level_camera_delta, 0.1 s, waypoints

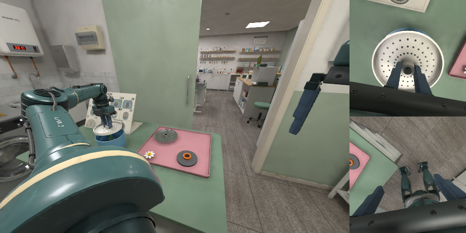R 241 96 123, 0 100 0, 59 0 -81, 110. L -390 328 596, -1 100 -1, 95 0 -31, 27. Base. Head 54 24. Camera 473, 0 41 91, 100 0 0

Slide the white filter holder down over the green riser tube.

R500500500 L500510500501501500494 B500500500 E496500
